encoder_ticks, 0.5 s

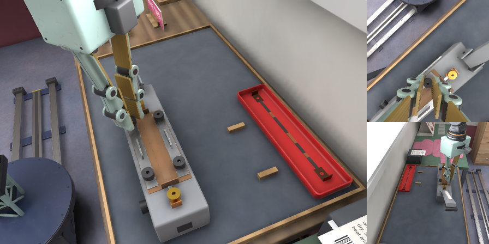R joints 37 39 120 0 21 -167, 557 -391 897, 0 0 -100, 76 65 0, 18. Torso joints 150. Camera 562 -781 1245, 16 67 -72, 94 -34 -11
2465,2489,3411,2049,2290,148,18,150

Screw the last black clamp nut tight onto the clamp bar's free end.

2465,2497,3414,2049,2279,148,0,150
